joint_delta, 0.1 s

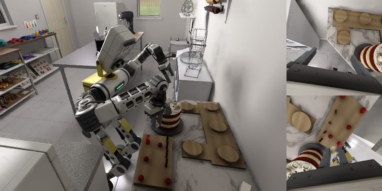R joints 119 44 -95 95 112 -104 -97, 436 -208 176, 0 -1 -100, -51 -86 0, 23. L joints 151 67 -115 130 -80 88 64, 373 261 199, 50 5 -87, 9 -100 0, 110. Torso joints 310. Base. Camera 602 -732 676, -35 77 -53, 91 41 0

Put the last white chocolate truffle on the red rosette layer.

R514418512452527496540499 L501500501499502501499500 T499 B500500500
